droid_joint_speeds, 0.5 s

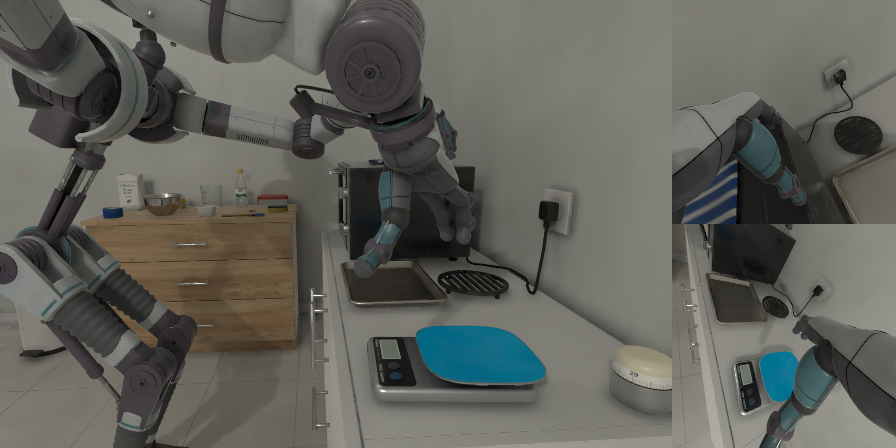R joints -1 112 6 88 -31 42 113, 677 -587 171, -1 0 -100, 72 70 -1, 119, tips 21 -45 130, 30 159 131, 6 160 131. L joints 106 16 -61 93 41 -98 59, 829 -72 296, 0 0 -100, -100 0 0, 119, tips 22 14 152, 30 -130 154, 6 -130 154. Torso joints 383. Camera 552 -1040 311, 6 98 -20, 100 -6 -1

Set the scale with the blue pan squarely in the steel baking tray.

[-0.80, 0.27, 0.42, -0.49, 0.54, 0.37, -0.93, 0.00, 0.000, 0.000, 0.000, 0.000, 0.000, 0.000, 0.000, 0.000, 0.000, 0.00, 0.00, 0.00, 0.00, 0.00, 0.00, 0.00, 0.00, 0.000, 0.000, 0.000, 0.000, 0.000, 0.000, 0.000, 0.000, 0.000, 0.001]
